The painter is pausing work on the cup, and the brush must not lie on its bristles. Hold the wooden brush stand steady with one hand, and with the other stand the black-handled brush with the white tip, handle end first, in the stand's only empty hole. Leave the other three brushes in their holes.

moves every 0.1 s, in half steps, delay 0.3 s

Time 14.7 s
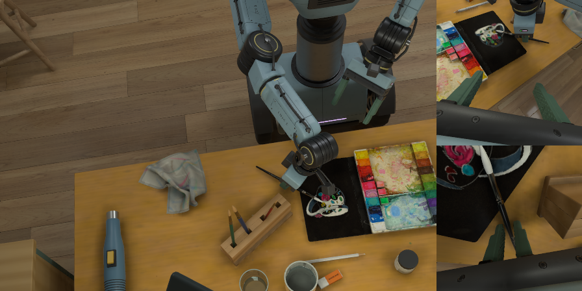C562 R505852400466594504443483419016e492797466 L547821433455571446423500564084e608741513

hold
hold
hold
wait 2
R501474502498500499500
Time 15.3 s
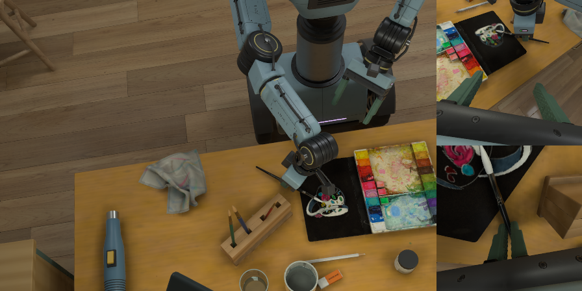C562 R505852400466594504443483420007e492797466 L547821433455571446423500564084e608741513

R501446504494500491500
R496424499483498474500
R492416494474496457500 L497500497498500501500
R489420488470496450500e372452532 L482506478493502506500
R490434484469496446500e381474535 L464512456485506514500
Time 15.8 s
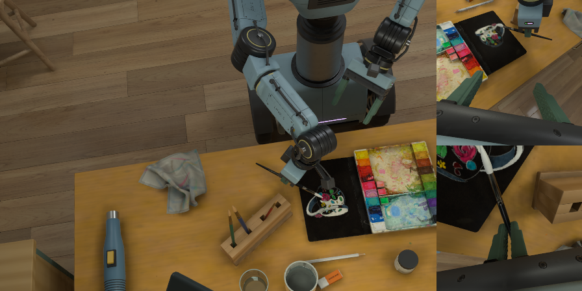C562 R505845400471596500443483420007e489793466 L547821433455571446423500564084e608741513

R486446479469496446500 L447518433478510520500
R484452479468496448500 L436520420476510525500
R484456479468496448500 L431524417474510526500
R484460477469496446500 L429526417475510523500
